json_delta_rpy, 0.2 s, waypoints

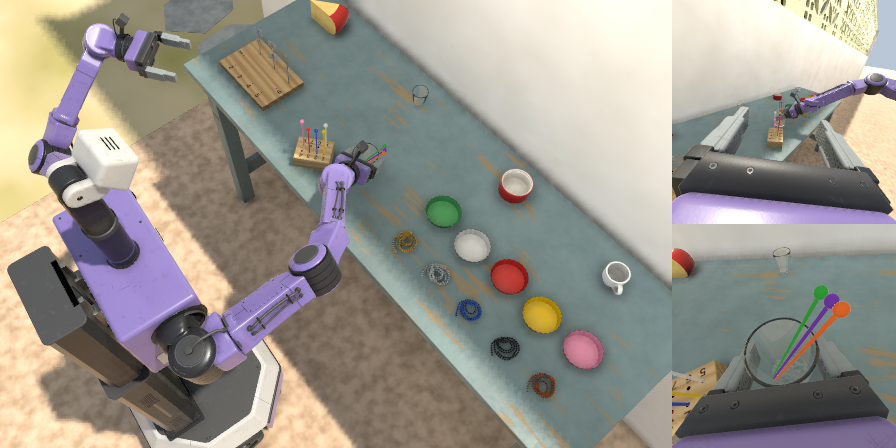R 724 62 69, 76 35 -55, 42 -91 0, 77. L 399 429 342, 66 -75 -7, -75 -66 -6, 94. Camera 120 -680 1504, 26 38 -89, 82 -57 -1

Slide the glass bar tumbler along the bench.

{"right": {"position": {"x": -16.7, "y": -4.0, "z": 1.7}, "rotation": {"roll": 0.4, "pitch": -0.3, "yaw": -10.5}, "grip": 0.71}, "left": {"position": {"x": -0.8, "y": 0.4, "z": 0.4}, "rotation": {"roll": 0.0, "pitch": 0.0, "yaw": 0.1}}}
